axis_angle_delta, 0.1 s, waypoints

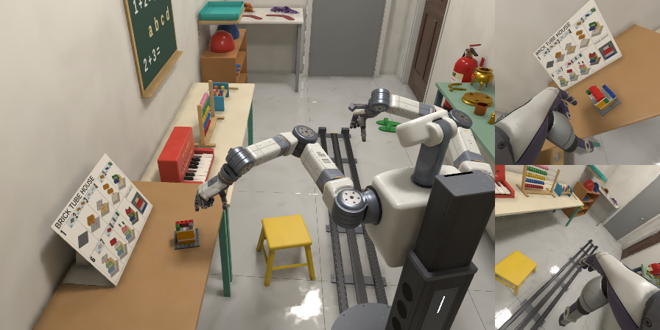R 564 -26 234, 0 0 -100, 100 0 0, 96, tips 15 -12 123, 21 106 124, 4 106 125, -13 107 122, -28 104 102. L 249 649 192, 0 2 -100, -10 -100 -2, 55, tips 15 1 124, 15 -94 125, 6 -43 74, -10 -40 66, -22 -39 59. Base. Camera -811 693 1076, 82 -14 -56, -18 -98 -2

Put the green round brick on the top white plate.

done
